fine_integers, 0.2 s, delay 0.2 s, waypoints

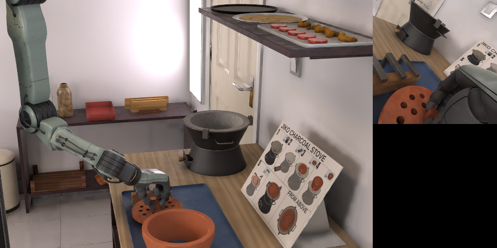R 421 -190 64, 22 10 -97, 89 39 24, 11, tips 20 41 148, 31 73 150, 8 71 149, -13 49 73. Base. Camera 57 -1643 860, 29 90 -33, 95 -30 0
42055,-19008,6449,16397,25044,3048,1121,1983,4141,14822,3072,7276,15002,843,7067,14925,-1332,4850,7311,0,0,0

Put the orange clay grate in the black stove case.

42055,-19008,10049,16281,25119,3083,0,2383,7541,13322,2766,5551,14378,687,5522,14083,-1333,4977,6855,20,0,10
